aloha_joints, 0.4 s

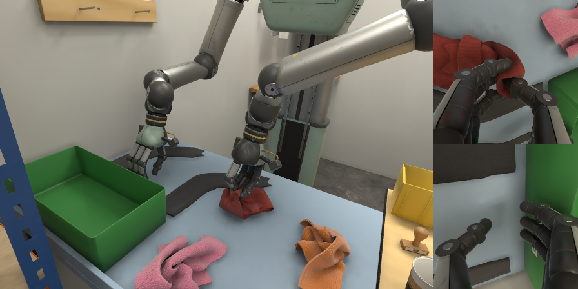R joints 6 17 -6 89 -49 -70 57, 533 -252 74, 28 0 -96, 96 0 28, 40, tips 0 -29 145, 23 28 146, 0 28 146, -23 28 146. L joints 68 17 -113 93 -49 -34 -41, 469 13 88, 25 -11 -96, 90 -33 28, 0, tips 0 4 142, 23 -1 144, 0 -14 148, -23 -1 143. Torso joints 940. Base. Camera 995 272 506, -76 -47 -44, -55 83 5
[1.195, 0.292, -1.964, 1.617, -0.864, -0.593, -0.724, 0.00, 0.000, 0.004, 0.142, 0.023, -0.001, 0.144, 0.000, -0.014, 0.148, -0.023, -0.001, 0.143, 0.106, 0.289, -0.107, 1.554, -0.856, -1.222, 0.992, 0.31, 0.000, -0.029, 0.145, 0.023, 0.028, 0.146, 0.000, 0.028, 0.146, -0.023, 0.028, 0.146, 0.940, 0.000, 0.000, 0.000]

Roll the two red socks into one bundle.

[1.189, 0.383, -2.066, 1.764, -0.648, -0.708, -0.909, 0.00, 0.000, -0.005, 0.138, 0.023, 0.001, 0.143, 0.000, 0.000, 0.143, -0.023, 0.000, 0.143, 0.107, 0.290, -0.108, 1.554, -0.855, -1.222, 0.992, 0.32, 0.000, -0.030, 0.145, 0.023, 0.028, 0.146, 0.000, 0.028, 0.146, -0.023, 0.028, 0.146, 0.940, 0.000, 0.000, 0.000]
